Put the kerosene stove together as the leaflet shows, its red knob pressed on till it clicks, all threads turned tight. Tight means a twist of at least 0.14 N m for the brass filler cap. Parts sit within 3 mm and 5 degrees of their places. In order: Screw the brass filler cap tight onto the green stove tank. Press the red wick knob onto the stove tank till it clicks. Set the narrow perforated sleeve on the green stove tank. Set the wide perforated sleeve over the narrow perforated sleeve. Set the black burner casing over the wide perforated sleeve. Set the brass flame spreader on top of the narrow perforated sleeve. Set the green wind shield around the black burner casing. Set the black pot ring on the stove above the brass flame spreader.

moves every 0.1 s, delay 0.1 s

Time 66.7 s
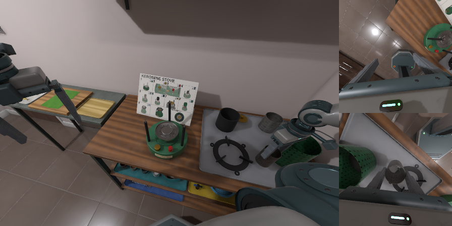C544 R615639323500600500404500471066e658529262 L412577309500600500584500554128e348529256

R435485527500480500500
R435485528500480500500
R436485529500480500500
R435485529500479501500
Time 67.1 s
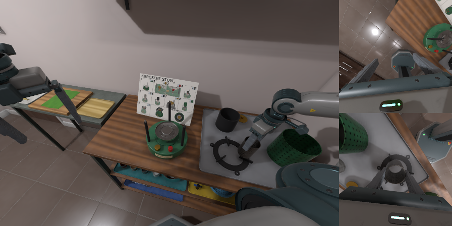C544 R595635332500600500414500450066e657541281 L412577309500600500584500554128e348529256

R435485528500479501500
R435484527500479500500
R435484527501479500500
R435484527501479500500
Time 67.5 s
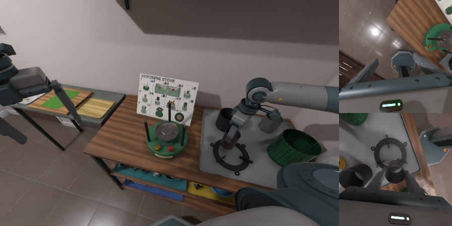C544 R574630342500600499428500431066e649556303 L412577309500600500584500554128e349529256

R434484527501480500500
R435484527500480500500e442525565
R435484528500481500500e440521560
R435485528500480500500e438516555
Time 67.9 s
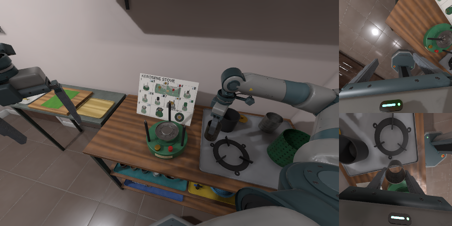C544 R553625351500600500445500416066e633568325 L412577309500600500584500554128e349529256

R434487526501480500500e434510551 L500499498
R433488523501480500500e436500546
R431487518501479501500e436487542
R430487512501478501500e435481538
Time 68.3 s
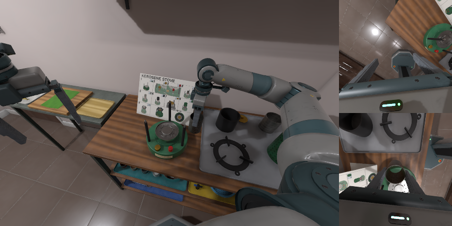C544 R532621360500600499466500406066e613572342 L412577309500600500584500554128e349529255

R429489505501477501500e436485533
R431493500501477501500
R439503496500480501500
R451512494500484500500
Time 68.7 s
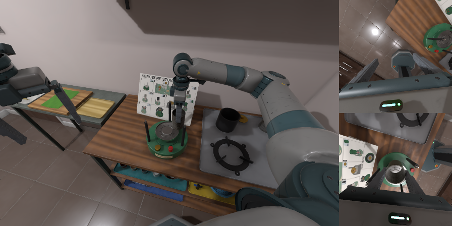C544 R509618363500600500490500400066e592567354 L412577309500600500584500554128e349529255

R469518495500490500500
R485518496501494501500
R496515498
R500510498
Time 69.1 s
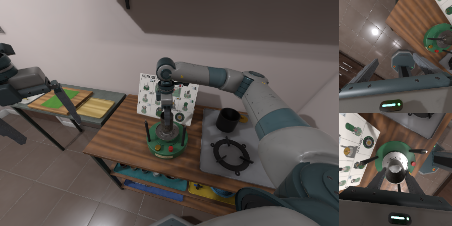C544 R497623362501600500505499400066e580570357 L413577309500600500584500554128e349529255

hold
R500502499
hold
hold
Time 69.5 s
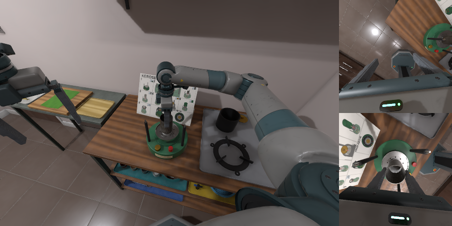C544 R496625362499600500506500400066e580571357 L412577309500600500584500554128e349529255

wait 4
R501499499
hold
hold
R502502500499500499500
R502504500
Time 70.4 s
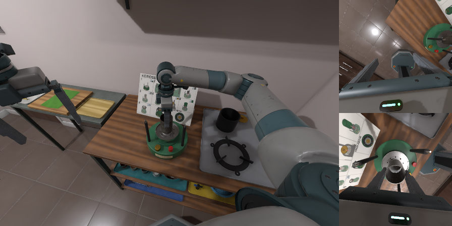C544 R496626362500600500506500400066e580571357 L412577309500600500584500554128e349529255

R502507500
R501509499
R501509499
R501508499
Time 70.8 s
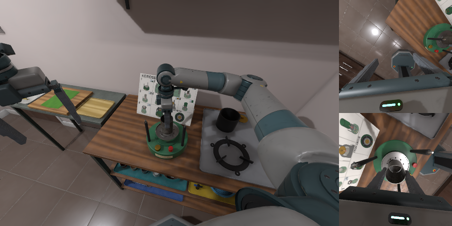C544 R497628362501600499506499400066e580572357 L412577309500600500584500554128e349529255

R501505499
hold
hold
hold
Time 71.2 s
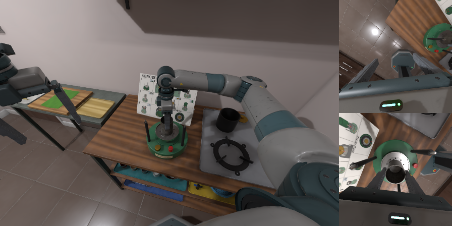C544 R497630362500600499506499400066e581574357 L412577309500600500584500554128e349529255

hold
R500500499500500500514
hold
hold
hold
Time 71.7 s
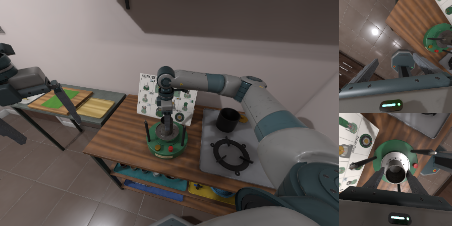C544 R497630362500600499506499400080e581574357 L412577309500600500584500554128e349529255

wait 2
R501492499
R501485499
R502473499
R506465499e503474503
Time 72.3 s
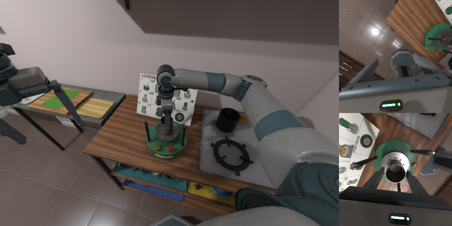C544 R497628362501600499506499400080e580573357 L412577309500600500584500554128e349529255

R518466502e515468500
R532474504e528472495
R549488506
R561497508
